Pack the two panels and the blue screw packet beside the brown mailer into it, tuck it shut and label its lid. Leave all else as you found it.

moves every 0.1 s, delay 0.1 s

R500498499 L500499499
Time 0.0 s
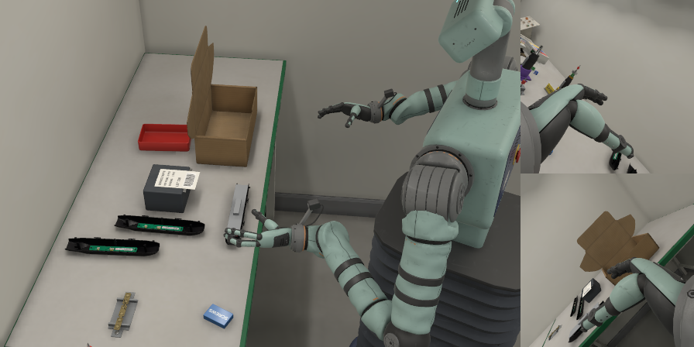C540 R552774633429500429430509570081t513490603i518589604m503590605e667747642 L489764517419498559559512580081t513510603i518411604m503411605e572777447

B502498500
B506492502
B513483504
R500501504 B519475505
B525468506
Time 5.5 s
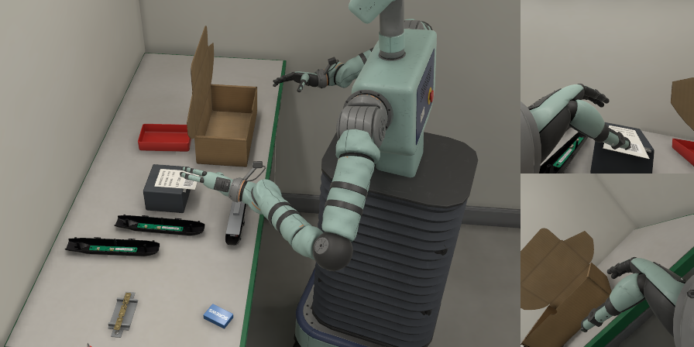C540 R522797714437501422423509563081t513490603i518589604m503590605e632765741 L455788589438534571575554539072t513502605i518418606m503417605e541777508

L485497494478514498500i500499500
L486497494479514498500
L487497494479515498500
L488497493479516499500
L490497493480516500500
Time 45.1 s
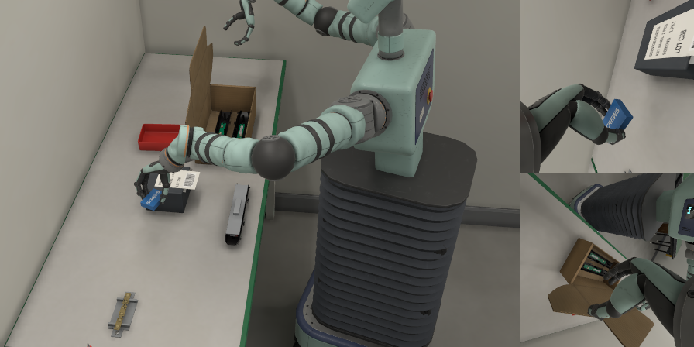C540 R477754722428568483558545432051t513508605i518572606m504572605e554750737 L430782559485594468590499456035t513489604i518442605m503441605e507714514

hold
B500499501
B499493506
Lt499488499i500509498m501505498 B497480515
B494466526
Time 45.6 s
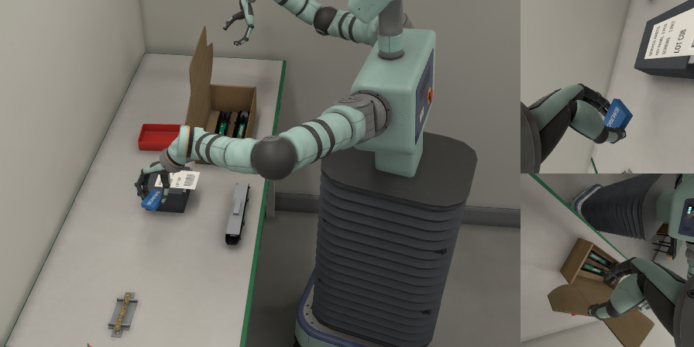C540 R476754722428568483559545433051t513508605i518572606m504572605e554750738 L431782559486594468590499456035t514488605i517441606m503441606e508714514

B493455534
B492447540
B492442544
B492442545
B492445543
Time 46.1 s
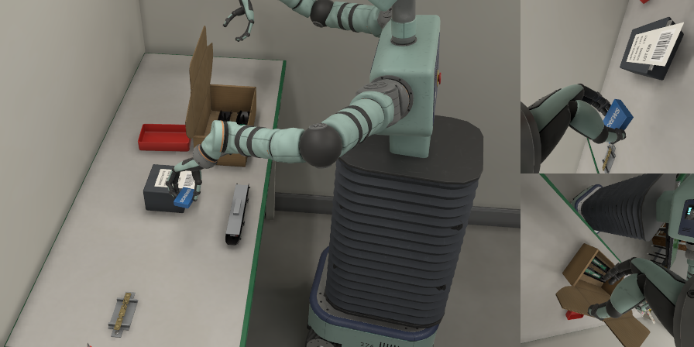C540 R477754729431567474567545441051t513508605i518572606m504572605e551750754 L453781561490593466595499469035t513489605i518442605m504441606e535714526

B493451538
B494461531
B495473521
B498487510
hold
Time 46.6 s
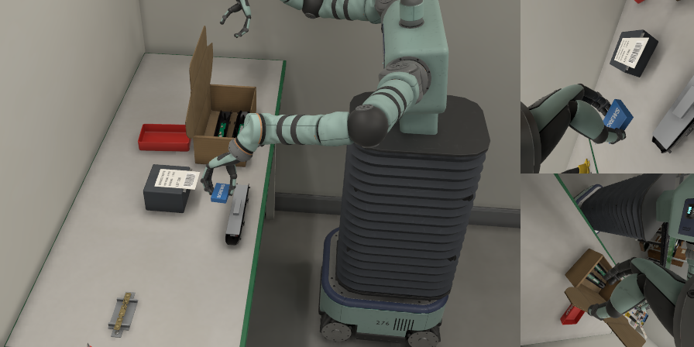C540 R475755734435567465574545450051t513508605i518572606m504572605e545750768 L474781565494593464598499481035t513489605i518442605m504441606e559714540

hold
hold
hold
hold
hold
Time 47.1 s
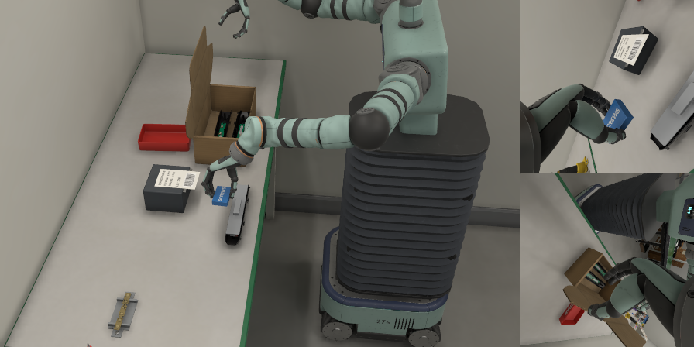C540 R474754732435568465574545451051t513508605i518572606m504572605e545750769 L473782563495594465598499482035t513489605i518442605m504441606e560714541

L501498501
hold
hold
L501498511500504500500
L501498524500509500500
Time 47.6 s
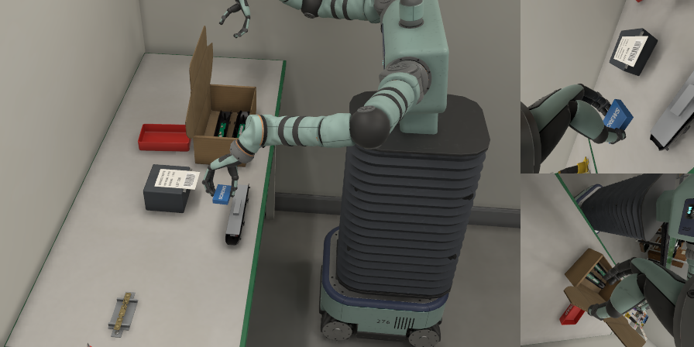C540 R474754733435568465574545451051t513508605i518572606m504572605e545750769 L474782564495594465598499482035t513489605i518442605m504441606e560714541

L500499534500513500500
L500499541500516500500
L500499543500517500500
L500500542501517500500
L500499540501518500500
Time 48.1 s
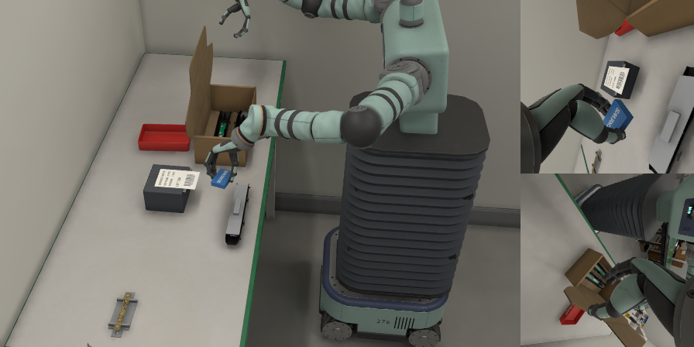C540 R474754733435568465574545451051t513508605i518572606m504572605e545750769 L473782583486593467591498458035t513489605i518442605m504441606e555716543

L500499539501518500500
L500499539501518500500
L500499538501518500500e481502512
L500499537500518500500e482501513
L500499537500518500500e482504513
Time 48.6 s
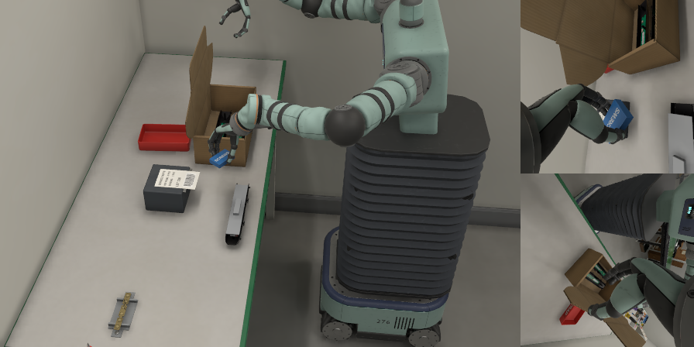C540 R474754733435568465574545451051t513508605i518572606m504572605e545750769 L472783605476594474571499430035t513489605i518442605m504441606e546717548

L500499537501518501500e482505514
L500500537501517500500e482505515
L500499537501517500500t501487498i499507498m500504499e481503518
L501499537501518500500e481504519
L501499538500518500500
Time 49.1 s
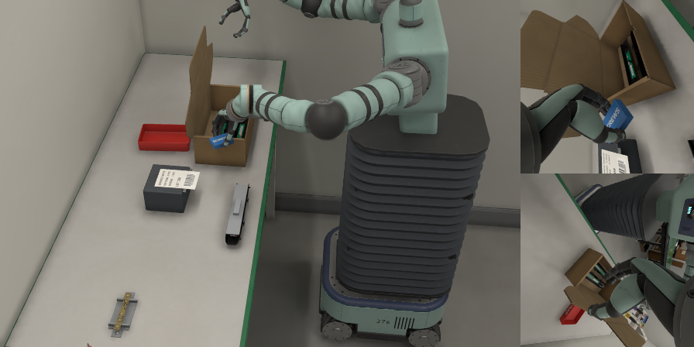C540 R474754733435568465574545451051t513508605i518572606m504572605e545749769 L471783626469594484544499410035t513489605i517442605m504441606e537719556

L500500539500518500500
L499499539501518500500
L499499540501518500500
L500499541501517501500
L500499540501516501500
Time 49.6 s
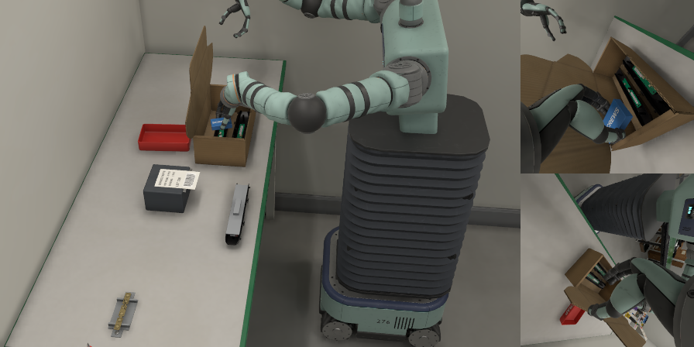C540 R474754733435568465574545451051t513508605i518572606m504572605e545750769 L470784648467594496510499401035t514489605i517441605m504441606e527724568

L500499533500513500500
L501499524500509500500
L501499513
hold
hold
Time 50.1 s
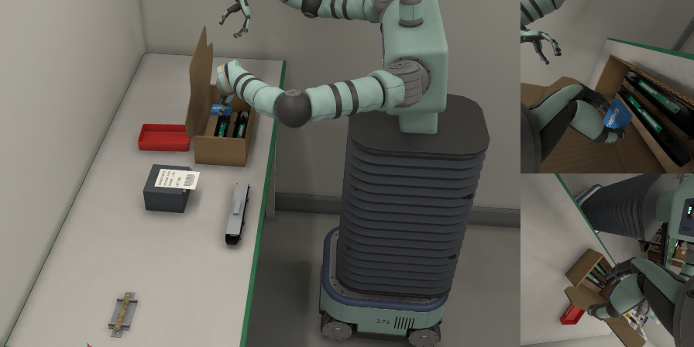C540 R474755734435568465574545450051t513508605i518572606m504572605e545750769 L470784664466594503490500401035t514489605i517441605m504441606e520729580

hold
hold
L499510500500501500500
L497522500500501499500
L496530500500500497500e497519510
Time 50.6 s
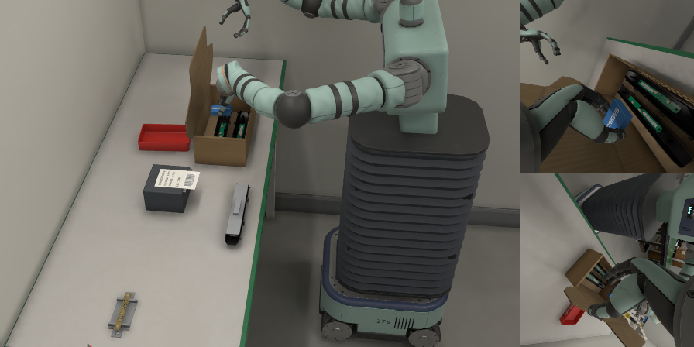C540 R474754733435568465574545450051t513508605i518572606m504572605e545750769 L470786664466594504489500401035t514489605i517441605m504441606e520730580

L496533500500500496500
L496531500500500497500
L497527500499500498500
L499520500
L501514500500500500500
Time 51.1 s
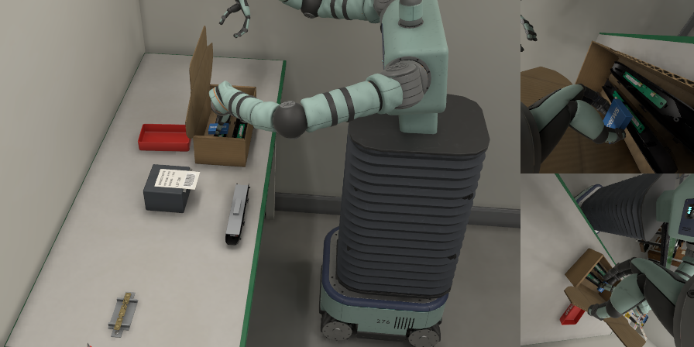C540 R474754733435568465574545451051t513508605i518572606m504572605e545750769 L467804664472596503489500401035t514489605i517441605m504441606e519741586

L501507499
hold
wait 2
Lt500494499i500504499m500502499
L502497500t499500500i500501500m500501500
Lt500501500i500499500m500499500
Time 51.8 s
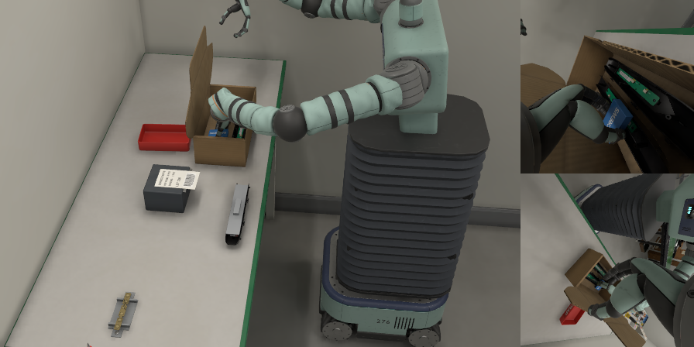C540 R474754733435568465574545450051t513508605i518572606m504572605e545750769 L467808664472596503489500401035t514489604i517441605m504441606e519744587

Lt500501500i500498500m500498500
Lt500501500i500497500m500497500
Lt500502500i500497500m500497500
Lt500505500i500491500m500490500
Lt500502500m500492499
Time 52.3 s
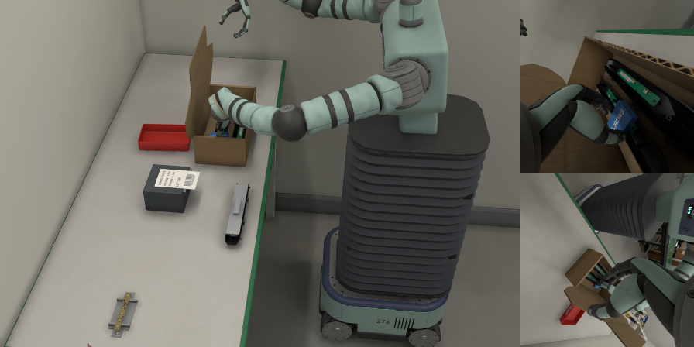C540 R474754733435568465574545451051t513508605i518572606m504572605e545750769 L467808664472596503489500401041t513492605i517438605m504438606e519744586

Lt500499500
Li501498500
L501494499t499498500
L501487499m499500500
L503480500500500502500
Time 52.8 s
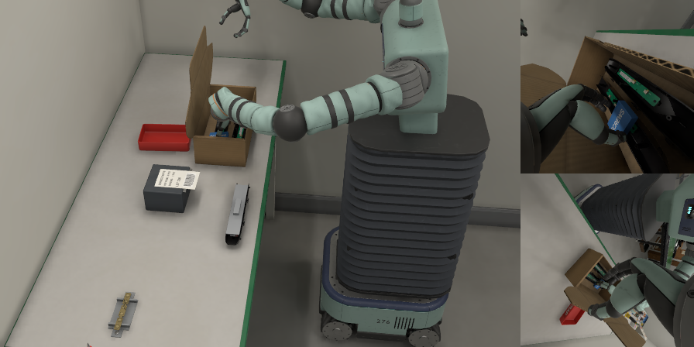C540 R474754733435568465574545450051t513508605i518572606m504572605e545750769 L467807664472596503489500401050t513492605i518430605m504430605e519744586

L506475499500500503500t500499500
R497503499 L509468498501500503500e501478490
R487510499 L513461498501501504500
R482515499 L510461493502505504500
R482516499500500500500 L503470483504511503500
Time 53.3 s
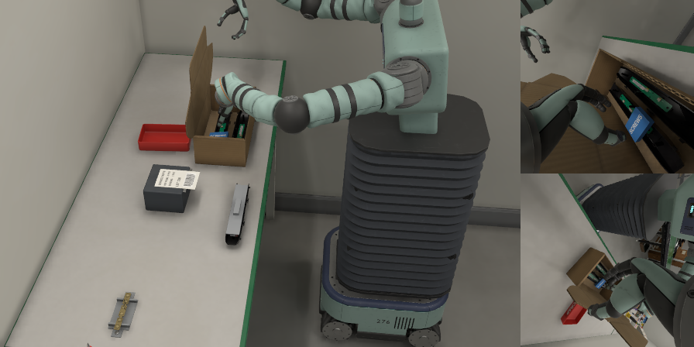C540 R471757733436568464574545451051t513508605i518572606m504572605e543750766 L470792664467594504488500401049t513491605i518430605m503430605e520733581

R487512499 L496477475505515501500
R495505498 L492480470506516500500
R500499499 L492479468506517501500
L493478467506517503500
L492478466505516504500
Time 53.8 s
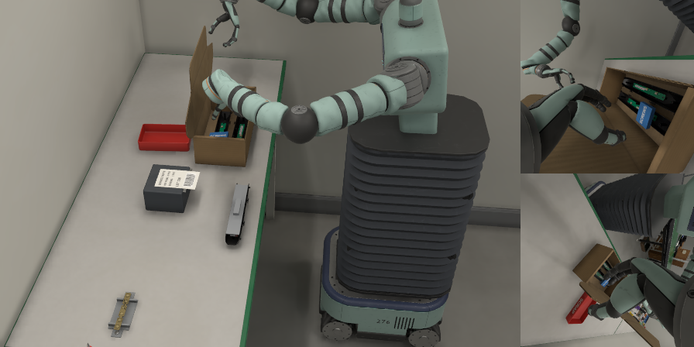C540 R465763733436568464575545451051t513508605i518572606m504572605e540751761 L468778651467592522462509408049t513491605i518430605m503430605e525735571

L492477466504516505500e500505500
L492478468503516506500e498507504
L493480469501515508500e497506506
L494481472498514510500e498504506
L496483476497512511500e497501505
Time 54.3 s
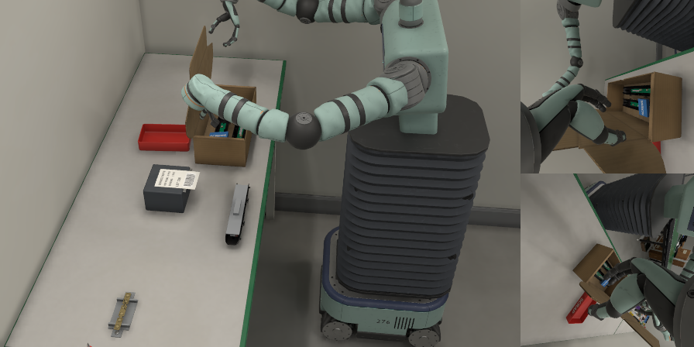C540 R465762733436568464574545451051t513508605i518572606m504572605e540751761 L463767633467586539435509424049t513491605i518430605m503430605e526738570

L497488481496511512500e497499504
L496491484495511513500
L496494487495510513500
L496497489495510514500
L496500490495510514500
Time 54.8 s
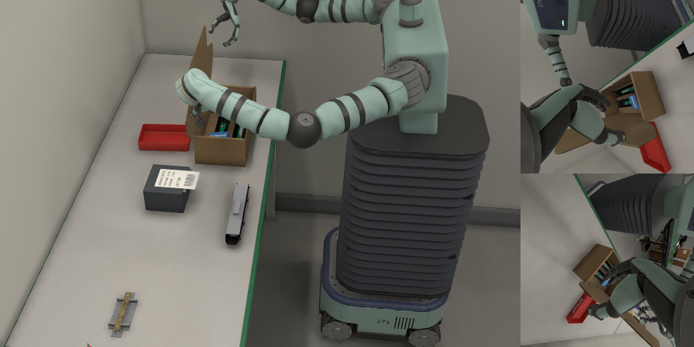C540 R465762733436568464574545451051t513508605i518572606m504572605e540751761 L460761622456579542420487441049t513491605i518430605m503430605e526737570

L495503491495510513500
L494507492495510513500
L493509493495510512500
L493509494496510510500
L494508495498508507500
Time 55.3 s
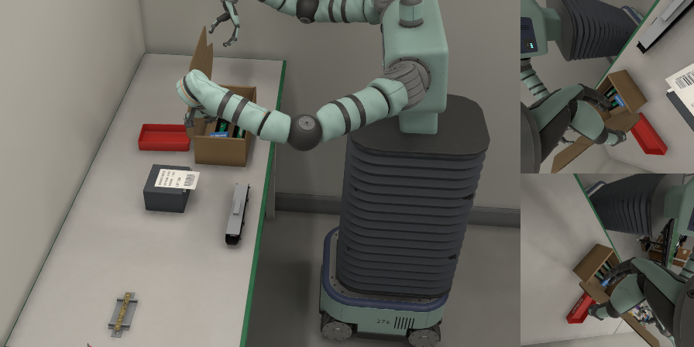C540 R465762733436568464574545451051t513508605i518572606m504572605e540751761 L455764618446571545417462459049t513491605i518430605m503430605e526739569

L497506497499505504500
hold
L501499500
hold
hold
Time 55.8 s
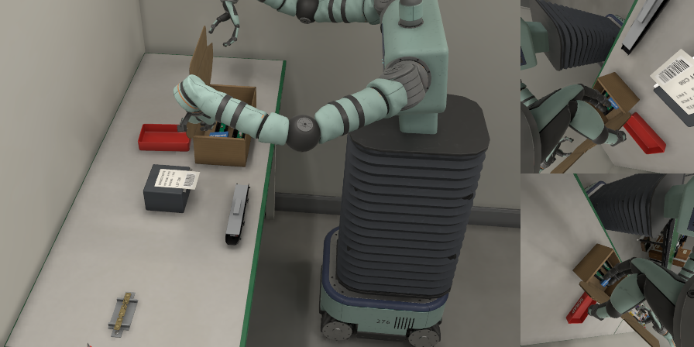C540 R465762733436568464574545451051t513508605i518572606m504572605e540751761 L453767616445568548417456467049t513491605i518430605m503430605e526740571

hold
R495506496t500503500i500498500m500497500 L496505506t500497500i500503500m500503500
R489513493t500505500i500496500m500495500 L490512511t500495500i500505500m500505500
R488514492t500505500m500495500 L489514511t500495500i500505500
R490511493t500505500i500496500m500495500 L492511509t500496500i500505500m500505500
R494508495t500504500i500495500m500495500 L496507507t500496500i500505500m500505500
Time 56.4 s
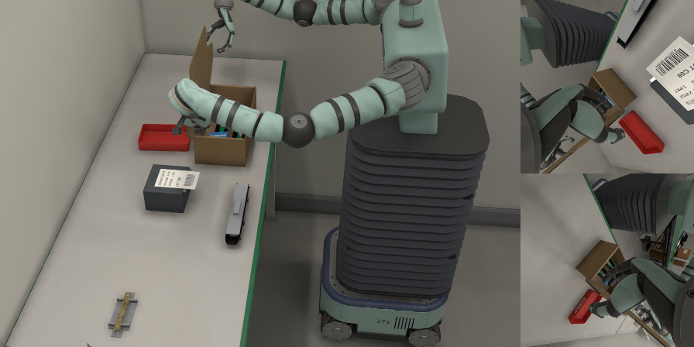C540 R460768730436568464575545451043t513512605i518568606m504567605e538752757 L449772620445568549416456467040t513487605i518435605m503435605e523742576

R498504497t500504500i500495500m500495500 L499503505t500496500i500505500m500505500
R501500499501500500500t500504500i500494500m500495500 L501500503t500496500i500505500m500505500
Rt500504500i500494500m500495500 L502499502500500501500t500496500i500506500m500505500
R503499500t500504500i500494500m500495500 L503499500t500496500i500506500m500505500
R504499500t500504500i500494500m500495500 L504499499t500495500i500506500m500505500
